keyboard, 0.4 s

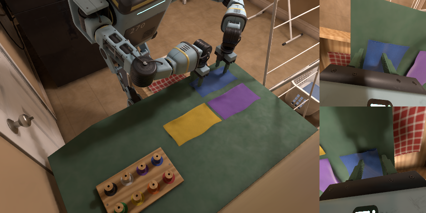R 193 824 757, 1 100 -1, -55 1 84, 52. L 346 824 855, 0 100 -2, 53 -2 -85, 52. Base. Camera 1645, 0 81 58, 100 0 0

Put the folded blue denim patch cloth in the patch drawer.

R> f10 L> f10
